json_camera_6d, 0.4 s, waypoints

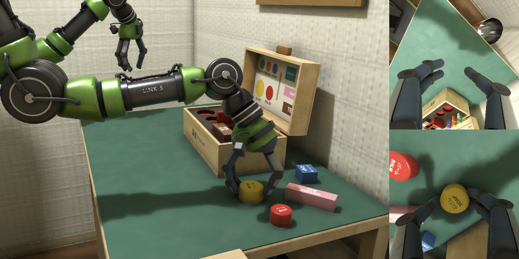R 120 121 754, 1 94 34, -91 -13 39, 46, tips 0 -32 146, 12 31 147, -12 31 147. L -206 -214 1196, 0 94 34, 58 -28 77, 36, tips 0 27 145, 12 -26 146, -12 -26 146. Base. Camera 397, 0 -94 -34
{"right": {"position": [0.120, 0.121, 0.754], "rotation": [-0.412, 0.312, -0.856, -0.911, -0.126, 0.393], "gripper": 0.046, "thumb": [0.000, -0.032, 0.146], "index": [0.012, 0.031, 0.147], "middle": [-0.012, 0.031, 0.147]}, "left": {"position": [-0.206, -0.214, 1.196], "rotation": [-0.817, -0.196, 0.543, 0.577, -0.281, 0.767], "gripper": 0.036, "thumb": [0.000, 0.027, 0.145], "index": [0.012, -0.026, 0.146], "middle": [-0.012, -0.026, 0.146]}, "base": [0.000, 0.000, 0.000]}

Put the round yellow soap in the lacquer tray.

{"right": {"position": [0.120, 0.121, 0.754], "rotation": [-0.412, 0.312, -0.856, -0.911, -0.126, 0.393], "gripper": 0.030, "thumb": [0.000, -0.023, 0.143], "index": [0.012, 0.024, 0.145], "middle": [-0.012, 0.025, 0.146]}, "left": {"position": [-0.206, -0.214, 1.196], "rotation": [-0.817, -0.196, 0.543, 0.577, -0.281, 0.767], "gripper": 0.037, "thumb": [0.000, 0.028, 0.145], "index": [0.012, -0.026, 0.146], "middle": [-0.012, -0.026, 0.146]}, "base": [0.000, 0.000, 0.000]}
